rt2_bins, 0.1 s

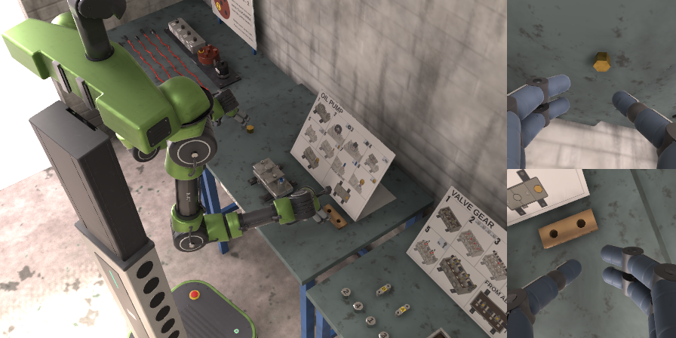R 447 -352 988, 44 -16 -88, -48 -87 -8, 18, tips 0 -18 145, 12 17 147, -12 17 146. L 608 194 983, 48 -3 -88, -2 100 -5, 39, tips 0 28 145, 12 -28 147, -12 -28 147. Base. Camera -474 -1051 2517, 45 49 -75, 68 -73 -8

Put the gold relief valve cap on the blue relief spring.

0 128 128 128 128 128 128 218 128 128 128 128 128 128 128 128 128 130 129 127 139 128 110 175 128 128 128 128 128 128 128 128 128 128 128 128
